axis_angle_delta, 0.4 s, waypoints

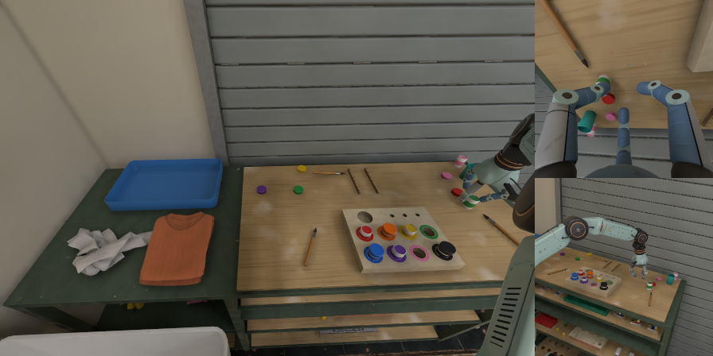R 502 -463 108, 15 -12 -98, 63 78 0, 44, tips 0 -30 146, 26 15 147, -26 15 146. Base. Camera 63 206 622, 73 -3 -69, -5 -100 0

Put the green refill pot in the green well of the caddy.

position: 2.5 -6.1 -1.4; rotation: -0.36 -0.51 -0.78 5.5; gripper: 4.4; thumb: 0.0 0.1 0.0; index: 0.1 0.0 0.0; middle: 0.1 0.0 0.0
base: 0.0 0.0 0.0
